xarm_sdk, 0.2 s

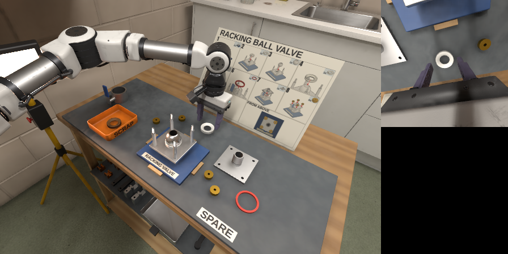R 749 -294 51, 0 0 -100, 13 99 0, 59. Camera 263 -472 504, 65 33 -69, 49 -87 5
arm.set_servo_cartesian([749.5, -293.6, 51.2, 179.8, -0.3, 172.5])
arm.set_gripper_position(459)

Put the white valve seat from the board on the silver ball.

arm.set_servo_cartesian([749.5, -293.6, 41.2, 179.8, -0.3, 172.5])
